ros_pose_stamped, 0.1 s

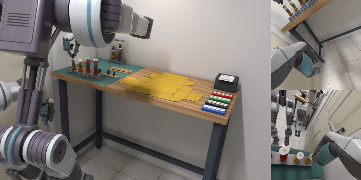R 627 174 980, 1 -2 -100, -79 61 -2, 0, tips 21 45 153, 24 72 154, 8 54 92. L 274 169 688, 0 0 -100, -100 0 0, 20, tips 22 -38 153, 30 -78 154, 6 -78 154. Base. Camera -753 -479 1333, 92 16 -36, 19 -98 6
right_pose: {position: {x: 0.6271, y: 0.1741, z: 0.9797}, orientation: {x: 0.440, y: -0.898, z: 0.010, w: 0.001}}
right_gripper: {position: 0.0000}
right_thumb: {thumb_x: 0.0210, thumb_y: 0.0449, thumb_z: 0.1528}
right_index: {index_x: 0.0242, index_y: 0.0721, index_z: 0.1541}
right_middle: {middle_x: 0.0084, middle_y: 0.0540, middle_z: 0.0923}
left_pose: {position: {x: 0.2740, y: 0.1689, z: 0.6881}, orientation: {x: -0.708, y: 0.706, z: 0.000, w: 0.001}}
left_gripper: {position: 0.0197}
left_thumb: {thumb_x: 0.0215, thumb_y: -0.0380, thumb_z: 0.1533}
left_index: {index_x: 0.0297, index_y: -0.0777, index_z: 0.1544}
left_middle: {middle_x: 0.0060, middle_y: -0.0784, middle_z: 0.1543}
base: {forward: 0.0000, left: 0.0000, turn_left: 0.000}

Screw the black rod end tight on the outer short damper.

right_pose: {position: {x: 0.6269, y: 0.1734, z: 0.9797}, orientation: {x: 0.222, y: -0.975, z: 0.002, w: -0.002}}
right_thumb: {thumb_x: 0.0240, thumb_y: 0.0639, thumb_z: 0.1468}
right_index: {index_x: 0.0272, index_y: 0.0541, index_z: 0.1481}
right_middle: {middle_x: 0.0084, middle_y: 0.0540, middle_z: 0.0883}
left_pose: {position: {x: 0.2735, y: 0.1690, z: 0.6884}, orientation: {x: -0.708, y: 0.706, z: 0.000, w: 0.001}}
left_gripper: {position: 0.0202}
left_thumb: {thumb_x: 0.0217, thumb_y: -0.0377, thumb_z: 0.1534}
left_index: {index_x: 0.0297, index_y: -0.0784, index_z: 0.1545}
left_middle: {middle_x: 0.0060, middle_y: -0.0788, middle_z: 0.1544}
base: {forward: 0.0000, left: 0.0002, turn_left: 0.000}
